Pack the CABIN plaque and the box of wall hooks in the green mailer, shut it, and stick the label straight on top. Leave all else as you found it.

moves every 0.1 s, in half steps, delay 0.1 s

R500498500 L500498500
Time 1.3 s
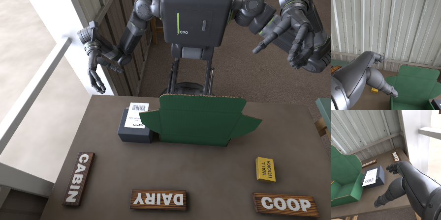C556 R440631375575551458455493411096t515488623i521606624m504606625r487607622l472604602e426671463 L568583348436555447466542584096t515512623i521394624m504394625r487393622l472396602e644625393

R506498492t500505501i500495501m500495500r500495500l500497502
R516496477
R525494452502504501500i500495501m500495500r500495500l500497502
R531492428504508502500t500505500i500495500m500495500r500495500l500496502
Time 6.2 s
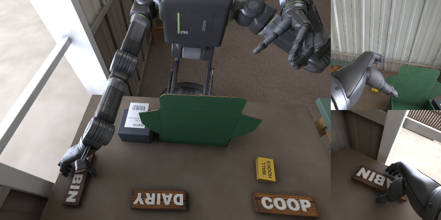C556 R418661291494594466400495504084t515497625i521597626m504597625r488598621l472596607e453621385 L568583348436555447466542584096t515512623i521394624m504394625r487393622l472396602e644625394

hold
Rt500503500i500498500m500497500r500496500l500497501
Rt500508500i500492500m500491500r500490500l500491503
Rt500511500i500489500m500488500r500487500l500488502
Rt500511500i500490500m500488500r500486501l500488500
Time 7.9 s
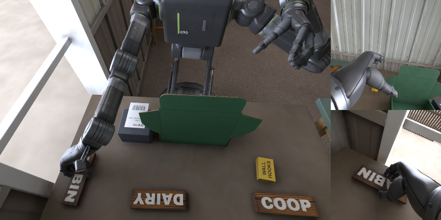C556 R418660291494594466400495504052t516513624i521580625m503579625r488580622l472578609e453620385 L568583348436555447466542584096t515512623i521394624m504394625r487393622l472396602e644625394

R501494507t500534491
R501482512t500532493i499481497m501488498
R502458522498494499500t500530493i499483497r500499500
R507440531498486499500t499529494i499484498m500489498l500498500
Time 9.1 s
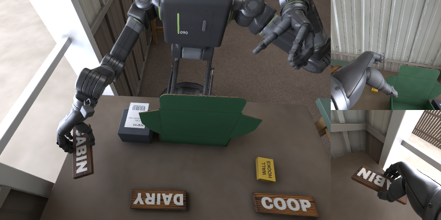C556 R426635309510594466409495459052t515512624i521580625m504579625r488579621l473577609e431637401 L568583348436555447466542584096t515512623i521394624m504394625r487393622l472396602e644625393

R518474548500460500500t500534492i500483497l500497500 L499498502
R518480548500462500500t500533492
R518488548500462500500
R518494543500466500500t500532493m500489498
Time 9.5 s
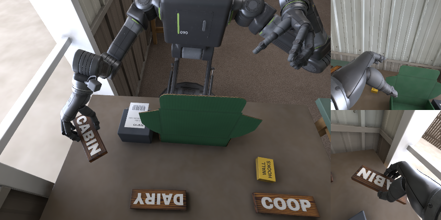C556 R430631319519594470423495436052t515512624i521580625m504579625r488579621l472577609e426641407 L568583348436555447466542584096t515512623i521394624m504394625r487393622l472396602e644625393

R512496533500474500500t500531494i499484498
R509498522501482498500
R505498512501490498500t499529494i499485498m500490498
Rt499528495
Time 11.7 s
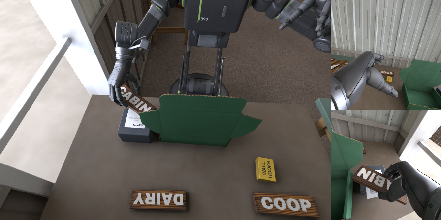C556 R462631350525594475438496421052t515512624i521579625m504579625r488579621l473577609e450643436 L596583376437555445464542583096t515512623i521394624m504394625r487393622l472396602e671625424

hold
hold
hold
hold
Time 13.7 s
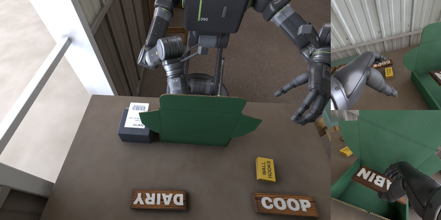C556 R519637340533594492492495401052t515512624i521579625m504579625r488579621l473577609e472641422 L585621323452586483505521598096t515511623i521395624m504395625r487394622l472397603e649630406

Re494494499 L480576422510512485500l500501501
L480574425510512485500
L482568434509510487500
L486558445507508490500l500499500
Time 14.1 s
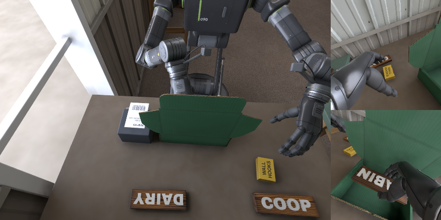C556 R519637340534594493492495400052t515512624i521579625m504579625r488579621l473577609e471640421 L582636309460591494514513598096t515511623i521395624m504395625r487394622l472397603e637628399

L488544458505506491500
L491532469504504493500
L494520481
L497514489499502497500
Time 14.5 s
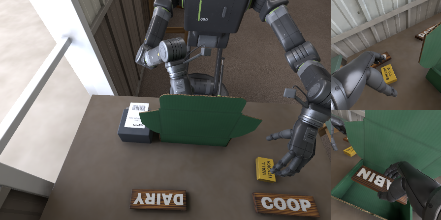C556 R519637340534594493492495400052t515512624i521579625m504579625r488579621l473577609e471640421 L580646300465594499519508598096t515511623i521395624m504395625r487394622l472398603e628625395

L498506495
hold
L499496502
hold
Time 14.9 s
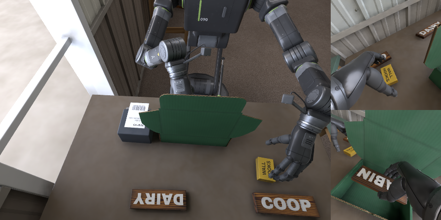C556 R519637340534594493492495400052t515512624i521579625m504579625r488579621l473577609e471641421 L580647299465594499520508598096t515511623i521395624m504395625r487394622l472398603e627625395

hold
hold
L498496504
L497494505
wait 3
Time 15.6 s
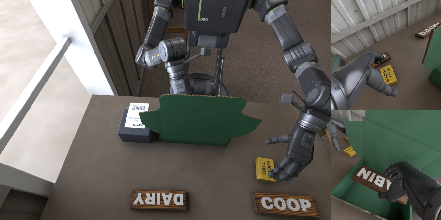C556 R519637340534594493492495400052t515512624i521579625m504579625r488579621l473577609e471641421 L579647299465594499520508598096t515511623i521395624m504395625r487394622l472398603e627625395

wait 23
Rt501530494m500490497
hold
hold
hold
Rt501532494i499485498
hold
hold
hold
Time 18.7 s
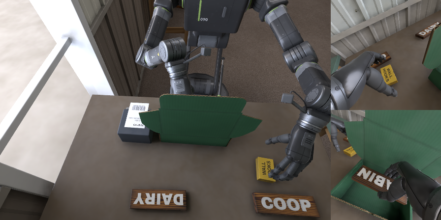C556 R519637340534594493492495400052t516512625i520580626m504579625r488579621l472577609e471641421 L579647299465594499520508598096t515511623i521395624m504395625r487394622l472398603e627625395

hold
Rt501532493i500483498m501489498r500498500l500497500
Ri500483497
hold
hold
Rt500531493
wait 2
R499508502i500485498
R499522502
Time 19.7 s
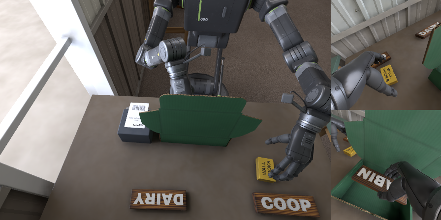C556 R519637340534594493492495400052t516512625i521579625m504579625r488579622l472577609e471641422 L579647299465594499520508598096t515511623i521395624m504395625r487394622l472398603e627625395

R499546502
R497562501t499530494
R497568501
R497566501
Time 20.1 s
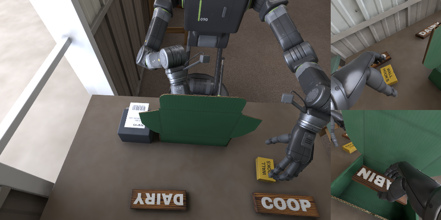C556 R519647340534594493492495400052t516512625i521580625m504579625r488579622l472577609e471647426 L579647299465594499520508598096t515511623i521395624m504395625r487394622l472398603e627625395

R497552501
R499536502
R499522502
R499514502
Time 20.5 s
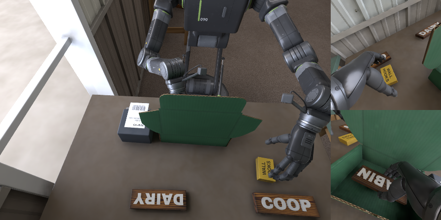C556 R519658340534594493492495400052t516512625i521580626m504579625r488579622l472577609e471652429 L579647299465594499520508598096t515511623i521395624m504395625r487394622l472398603e627625395

hold
hold
hold
hold
hold
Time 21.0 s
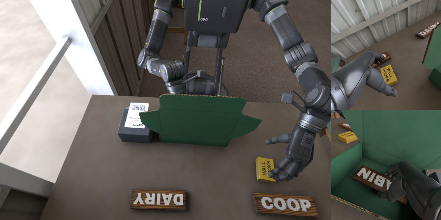C556 R519659340534594493492495400052t516512625i521580625m504579625r488579622l472577609e471652429 L579647299465594499520508598096t515511623i521395624m504395625r487394622l472398603e627625395

hold
Rt498529494l501497500
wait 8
R499496502
hold
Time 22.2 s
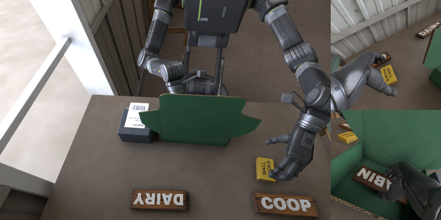C556 R519659339534594493492495400052t515512625i521579626m504579625r488579622l473577609e471652429 L579647299465594499520508598096t515511623i521395624m504395625r487394622l472398603e627625395

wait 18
Rl499497501
hold
hold
Rt499529494l501499500
hold
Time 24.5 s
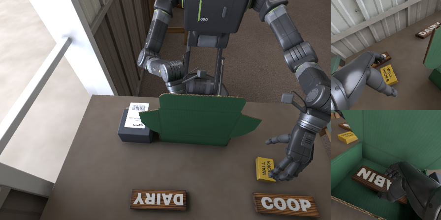C556 R519659339534594493492495400052t515512625i521579625m504579625r488579622l472577610e471652429 L579647299465594499520508598096t515511623i521395624m504395625r487394622l472398603e627625395

hold
hold
hold
hold
hold
hold
hold
hold
hold
hold
hold
hold
hold
hold
Rt501529494i500486498l500499500
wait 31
Rt502529494m500490497r501498499
hold
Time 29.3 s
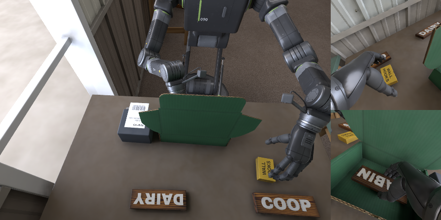C556 R519659339534594493492495400052t515512625i521579626m504579625r488579622l472578609e471652429 L579647299465594499520508598096t515511623i521395624m504395625r487394622l472398603e627625395

hold
hold
Rt501531494i500485498r500499500
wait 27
Rt500517498i500491499m500494499r500499500 L499506497
R501496503t500502500i500499500m500499500r500499500l500499500 L498518490501500498500
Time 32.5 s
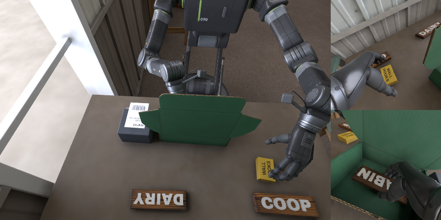C556 R519659339534594493492495400052t516512625i521580626m504579625r489579621l473578609e471652429 L580647299465594499520508598096t515511623i521395624m504395625r487394622l472398603e627625395

R499486502t500499500i500501500m500501500r500501500l500501500 L498534483
R499470502t500499500i500502500m500502500r500502500l500502500 L495542479500500500500
R499444502t500499500i500502500m500503500r500503500l500503500 L497542485
R498426504t500498500i500503500m500503500r500504500l500504500 L497534492
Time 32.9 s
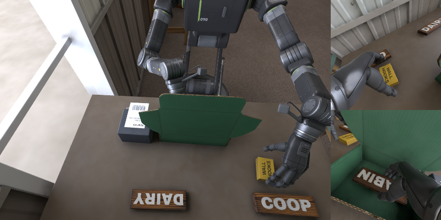C556 R519654339534594493492495400056t516510625i521581626m504581625r489581621l473580609e471650427 L579656295466594500520507598096t515511623i521395624m504395625r487394622l472398603e621625393

R486418506499502497500t500494500i500508500m500507500r500508500l500511500 L499524497
R468424510498504495500t500493500i500508500m500508500r499508500 L499516502
R441432514498506490500t500495500
R421442518498506486500r499503500l500502499
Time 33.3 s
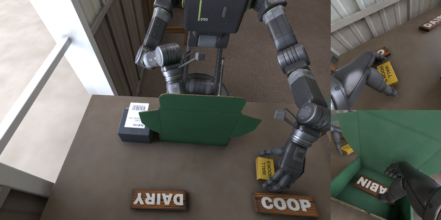C556 R511637341539592491489495401071t516503625i521590626m504589625r488589621l473589609e468644425 L579660294466594500520508598096t515511623i521395624m504395625r487394622l472398603e620626394

R407448519498508481500t499500500 L499496502
R403452517497510480500e449492525
R403454513497510480500
R403454508497510480500l499504499
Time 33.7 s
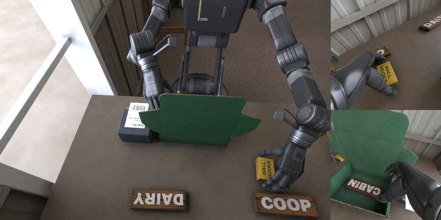C556 R494628344549586486482494402072t515503625i521590626m504590625r487590621l473588609e458642430 L579660294466594500520508598096t515511623i521395624m504395625r487394622l472398603e620625393

R402456501498512478500
R406456490497512476500
R415456472496514473500
R426458455496514473500
